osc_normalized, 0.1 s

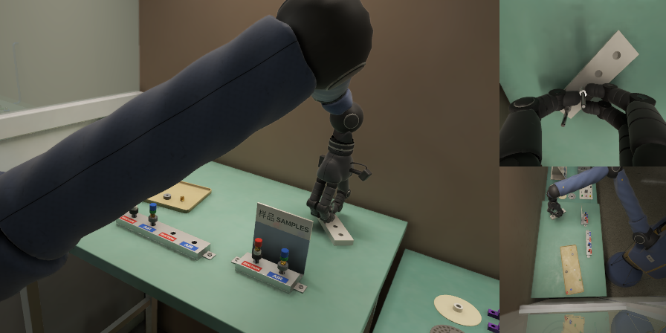R 401 -972 21, 0 0 -100, -51 86 0, 2, tips 0 -14 158, 15 13 160, -15 8 159. Base. Camera -394 -479 501, 88 -30 -37, -28 -95 9

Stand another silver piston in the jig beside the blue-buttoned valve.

[0.001, 0.000, 0.025, 0.000, 0.000, 0.000, 1.00, 0.000, 0.000, 0.000, 0.000, 0.000, 0.000, 0.000, 0.000, 0.000, 0.000, 0.000, 0.000]
